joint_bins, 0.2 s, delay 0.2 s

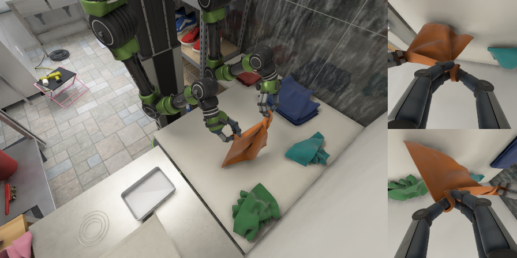R joints -26 7 130 -26 -100 -81, 535 -17 1084, 50 51 -70, -42 85 32, 0, tips 0 -7 146, 12 5 146, -12 5 148. L joints 0 2 136 -10 -96 -98, 534 175 1085, 52 -49 -70, 39 86 -32, 0, tips 0 8 145, 12 -4 146, -12 -5 147. Torso joints 669. Base. Camera 765 -378 1710, -47 32 -82, 59 81 -2

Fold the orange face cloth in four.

126 120 128 131 125 132 0 128 128 128 128 128 128 128 128 128 128 120 128 128 126 128 0 128 128 128 128 128 128 128 128 128 128 128 128 128
